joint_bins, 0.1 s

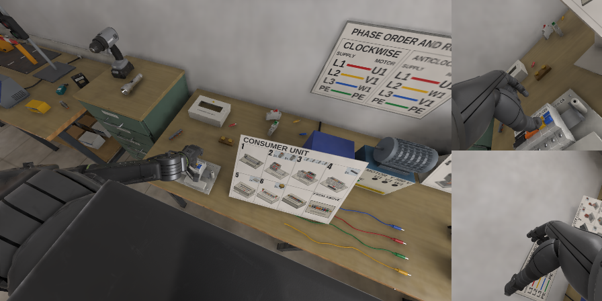R joints 3 75 46 132 56 -66 136, 448 -381 1492, 85 52 8, 53 -84 -15, 81, tips 13 -10 103, 18 89 104, 3 89 105, -11 90 102, -24 88 86. L joints -8 62 -38 128 -7 -55 71, 380 256 914, 16 3 -99, -99 1 -16, 28, tips 13 -11 104, 13 -66 105, 5 -36 62, -8 -33 55, -18 -33 50. Torso joints 861. Base. Head 22 58. Camera 116 25 1516, 49 20 -85, 38 -93 0

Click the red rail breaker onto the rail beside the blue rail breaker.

128 128 128 128 128 128 128 255 128 128 128 128 128 128 128 128 128 128 128 128 128 128 128 126 130 129 129 126 131 130 81 127 131 128 128 127 128 128 128 128 128 128 128 128 128 128 128 128 128 128 128 128
